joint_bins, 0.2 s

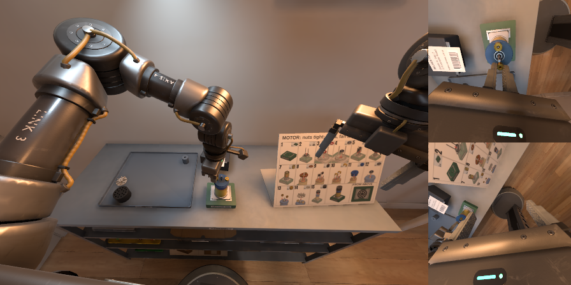R joints 150 41 -113 133 -74 45 -142, 359 -267 340, 0 0 -100, -64 -77 0, 110. L joints 115 4 -111 113 -63 16 -86, 431 39 144, 0 0 -100, -97 24 0, 13. Torso joints 686. Base. Camera 133 9 588, 73 8 -67, 11 -99 0

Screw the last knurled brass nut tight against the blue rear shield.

128 128 128 128 128 128 128 255 131 126 123 127 134 129 42 1 128 128 128 128
